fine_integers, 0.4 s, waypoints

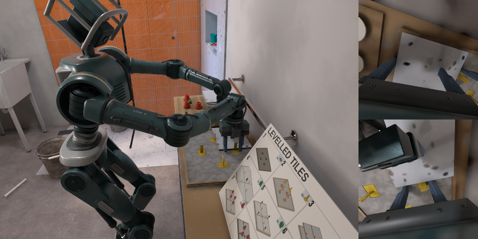R 569 -122 30, -1 -3 -100, 100 0 -1, 52. L 583 15 37, 16 -9 -98, 4 -99 10, 110. Base. Camera 328 -988 635, 2 89 -46, 100 -5 -5
56852,-12166,3027,22072,22158,-511,5234,58282,1496,3743,30366,718,2342,11000,0,0,0

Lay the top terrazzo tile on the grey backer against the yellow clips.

56781,-12584,3446,22098,22184,-387,5244,58339,1751,4538,30360,737,2345,11000,-5,24,1
